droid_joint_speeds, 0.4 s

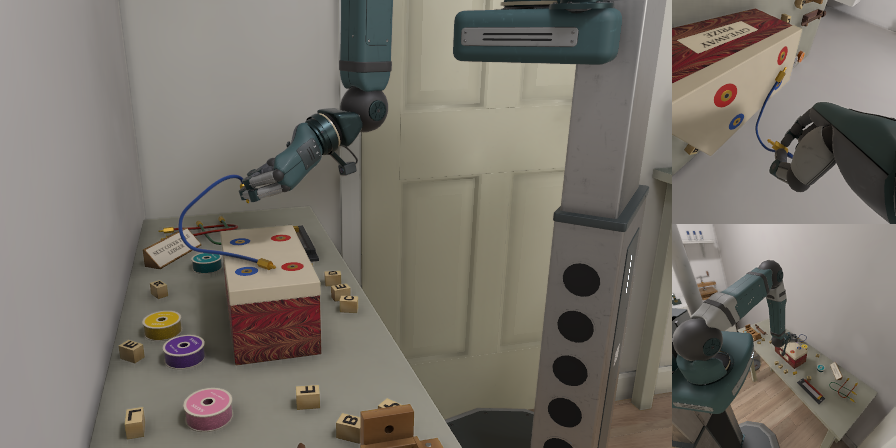R joints -65 66 112 -66 -85, 334 515 996, 84 40 -36, -48 86 -17, 0, tips 18 35 106, 19 56 107, 6 45 63. Torso joints 870. Base. Camera -278 1175 1241, 52 -79 -32, -84 -55 -2

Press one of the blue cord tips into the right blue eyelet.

[-0.01, 0.06, -0.07, 0.00, 0.00, 1.00, -0.002, -0.017, 0.010, -0.002, 0.012, 0.010, 0.000, 0.000, 0.000, 0.000, 0.000, 0.000, 0.000]
